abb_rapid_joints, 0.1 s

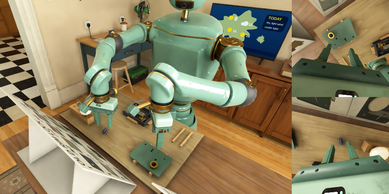R joints 103 -4 -101 39 -111 101 -13, 620 -18 64, 0 0 -100, 41 -91 0, 37. L joints 91 30 -64 75 127 -137 -131, 590 218 127, 0 0 -100, -68 -73 0, 56. Torso joints 232. Base. Camera 938 426 551, -66 -50 -56, -62 78 4
T_ROB_R: MoveAbsJ [103.3,-3.9,-101.4,39.4,-111.1,101.0,-12.7], vmax, fine, tool0;
T_ROB_R: g_MoveTo 37.2;
T_ROB_L: MoveAbsJ [91.5,30.0,-64.0,74.5,127.4,-137.3,-130.7], vmax, fine, tool0;
T_ROB_L: g_MoveTo 56.3;
Set_torso [232.2];
Set_base [0.0,0.0,0.0];

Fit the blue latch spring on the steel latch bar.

T_ROB_R: MoveAbsJ [102.7,-3.6,-101.4,39.8,-111.2,100.2,-12.2], vmax, fine, tool0;
T_ROB_L: MoveAbsJ [91.6,30.9,-63.3,72.1,126.0,-136.9,-131.2], vmax, fine, tool0;
T_ROB_L: g_MoveTo 59.3;
Set_base [-0.2,0.0,0.0];
